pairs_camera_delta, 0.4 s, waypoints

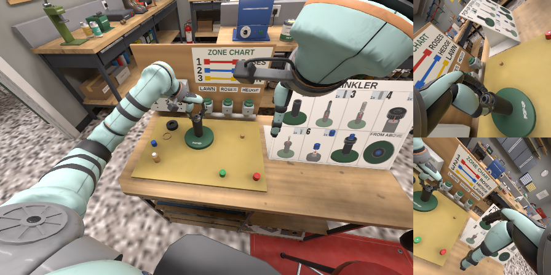R 140 -47 299, 5 64 76, 34 -73 59, 81, tips 13 -10 103, 18 89 104, 3 90 105. L -36 -80 572, 4 65 76, -87 40 -30, 24, tips 13 -20 104, 18 -56 105, 4 -57 105. Camera 527, -5 -64 -76

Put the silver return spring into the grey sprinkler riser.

R: rotation rx=+0.1 ry=+0.0 rz=+0.0 | L: position x=+0 y=-7 z=-8 grip=+3 thumb thumb_x=+0 thumb_y=+2 thumb_z=+0 index index_x=+0 index_y=-2 index_z=+0 middle middle_x=+0 middle_y=-1 middle_z=+0
